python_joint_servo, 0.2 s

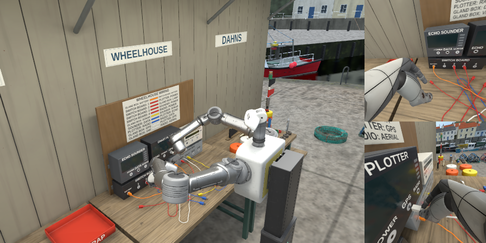R joints 103 21 -111 71 -110 86 -2, 742 -74 181, 64 -1 -77, -1 -100 0, 0, tips 17 40 134, 18 59 136, 7 47 76, -11 44 68. L joints 104 109 -111 131 -116 41 -90, 488 357 253, 18 -38 -91, -90 -43 0, 16, tips 15 -28 134, 16 -74 136, 6 -47 80, -11 -43 71. Torso joints 784. Base. Camera -454 1193 1168, 61 -69 -38, -76 -65 -3
right.servo_j([1.798, 0.368, -1.941, 1.233, -1.923, 1.494, -0.032])
right.gripper.move(0.000)
right.move_thumb(0.017, 0.040, 0.134)
right.move_index(0.018, 0.059, 0.136)
right.move_middle(0.007, 0.047, 0.076)
right.move_ring(-0.011, 0.044, 0.068)
left.servo_j([1.811, 1.905, -1.942, 2.278, -2.024, 0.712, -1.567])
left.gripper.move(0.016)
left.move_thumb(0.015, -0.028, 0.134)
left.move_index(0.016, -0.074, 0.136)
left.move_middle(0.006, -0.047, 0.080)
left.move_ring(-0.011, -0.043, 0.071)
torso.move(0.784)
base.move(0.000, 0.000, 0.000)

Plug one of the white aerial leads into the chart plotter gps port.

right.servo_j([1.784, 0.353, -1.939, 1.171, -1.928, 1.474, -0.073])
right.move_thumb(0.018, 0.052, 0.131)
right.move_index(0.020, 0.046, 0.131)
right.move_middle(0.007, 0.047, 0.075)
right.move_ring(-0.011, 0.044, 0.066)
left.servo_j([1.809, 1.898, -1.943, 2.271, -2.023, 0.708, -1.567])
left.move_index(0.016, -0.074, 0.135)
